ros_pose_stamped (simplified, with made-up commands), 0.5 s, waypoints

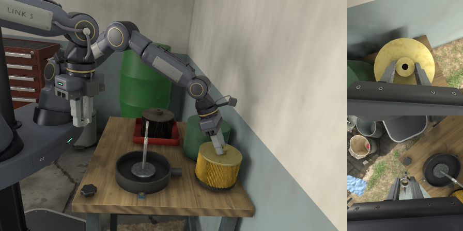R 363 -128 257, -1 0 -100, 30 96 0, 22. L 735 111 136, 49 -6 -87, -13 -99 -1, 42. Base. Camera 691 -620 526, -17 91 -38, 97 23 12
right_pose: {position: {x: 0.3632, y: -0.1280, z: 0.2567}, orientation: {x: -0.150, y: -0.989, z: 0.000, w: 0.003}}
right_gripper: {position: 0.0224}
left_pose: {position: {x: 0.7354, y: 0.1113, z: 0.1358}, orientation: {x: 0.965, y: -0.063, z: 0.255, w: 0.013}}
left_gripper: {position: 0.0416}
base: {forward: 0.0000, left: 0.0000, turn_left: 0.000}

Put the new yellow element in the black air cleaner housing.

right_pose: {position: {x: 0.3625, y: -0.1281, z: 0.2571}, orientation: {x: -0.150, y: -0.989, z: 0.001, w: 0.002}}
right_gripper: {position: 0.0000}
left_pose: {position: {x: 0.6290, y: 0.0782, z: 0.2925}, orientation: {x: 0.960, y: -0.116, z: 0.255, w: 0.026}}
left_gripper: {position: 0.0316}
base: {forward: 0.0001, left: 0.0000, turn_left: 0.000}
